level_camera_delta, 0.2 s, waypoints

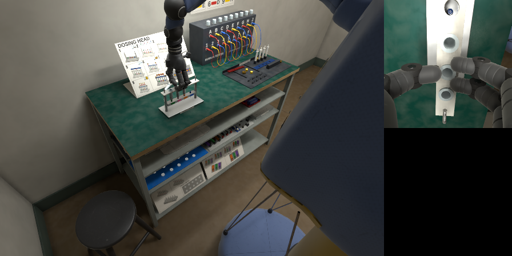R -75 545 875, 1 100 0, 61 0 -79, 11, tips 0 -20 159, 15 12 160, -15 14 160. Base. Camera 1474, 0 68 73, 100 1 0

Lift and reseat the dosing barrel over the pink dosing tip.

R500495500500500500489t500503498i500499499m500498499 B500500500
